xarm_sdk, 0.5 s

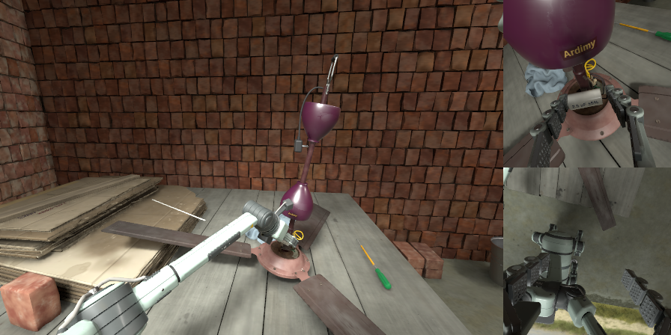R 356 -215 615, 0 0 -100, 0 -100 0, 116. L 852 -9 160, 70 -29 -65, -50 -85 -17, 64. Camera 161 12 554, 97 12 -22, 13 -99 0
right.set_servo_cartesian([355.8, -215.3, 614.7, -179.9, -0.1, -0.1])
right.set_gripper_position(850)
left.set_servo_cartesian([851.9, -8.6, 160.1, -165.6, -48.1, -41.7])
left.set_gripper_position(472)

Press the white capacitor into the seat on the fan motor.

left.set_servo_cartesian([863.4, -13.9, 155.0, -165.7, -48.0, -41.6])
left.set_gripper_position(400)
